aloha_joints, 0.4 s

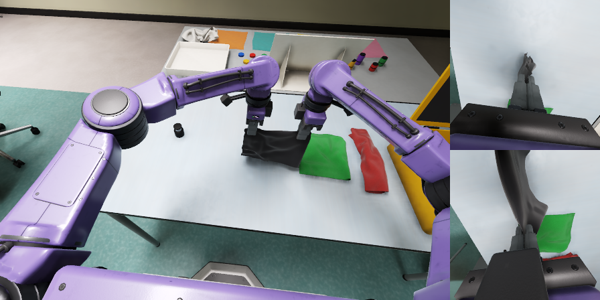R joints 78 40 107 87 -58 -123 -2, 562 -199 188, 0 0 -100, 100 -1 0, 6. L joints 97 2 79 60 -47 -102 -2, 564 -38 188, -1 0 -100, 100 -2 -1, 5. Torso joints 718. Base. Head 6 54. Camera 122 7 684, 58 6 -81, 10 -100 0
[1.691, 0.027, 1.383, 1.040, -0.814, -1.785, -0.039, 0.05, 1.354, 0.695, 1.876, 1.516, -1.005, -2.147, -0.033, 0.06, 0.718, 0.000, 0.000, 0.000, 0.100, 0.950]

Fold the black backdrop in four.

[1.671, 0.066, 1.354, 1.128, -0.859, -1.719, -0.022, 0.07, 1.310, 0.716, 1.862, 1.568, -1.059, -2.088, -0.037, 0.02, 0.718, 0.000, 0.000, 0.000, 0.100, 0.951]
